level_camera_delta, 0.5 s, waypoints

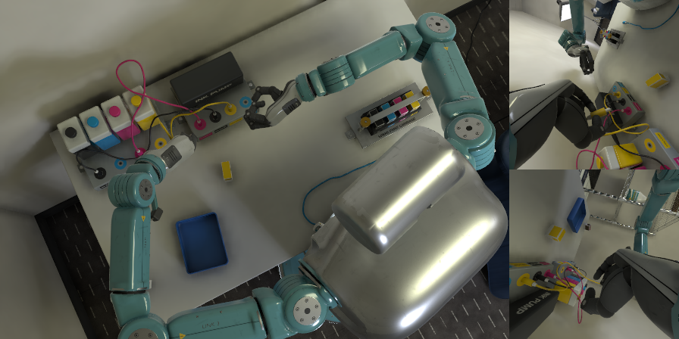R -21 1202 383, -82 47 33, -40 -5 -92, 11, tips 18 28 107, 18 65 108, 6 43 74. L -183 1174 281, -20 87 44, -83 8 -55, 2, tips 18 -34 106, 18 -57 108, 7 -46 62. Base. Camera 1407, 0 98 18, 100 0 0

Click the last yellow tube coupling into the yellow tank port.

R500500500500500500501t500500500i500500500m500500500 L442560545533505525498t501487493i503514491m500500500 B500500500
